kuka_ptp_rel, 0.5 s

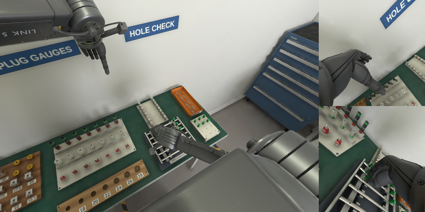R joints -7 31 -31 118 -4 -67 41, 398 -175 902, 1 -5 -100, 100 2 1, 5, tips 13 29 105, 18 48 105, 3 46 105, -8 34 55, -18 33 50. L joints 120 5 -110 84 -95 69 -99, 562 -64 1278, 0 0 -100, -100 0 0, 81, tips 13 10 103, 18 -89 104, 3 -90 105, -11 -90 102, -24 -88 86. Torso joints 893. Base. Head -29 52. Camera 120 -37 1556, 54 -30 -79, -48 -88 0

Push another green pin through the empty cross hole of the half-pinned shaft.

R: PTP_REL {A1 -0.11, A2 -0.02, A3 0.01, A4 -0.43, A5 -0.10, A6 0.49, A7 0.05}
R: GRIP(0.0)
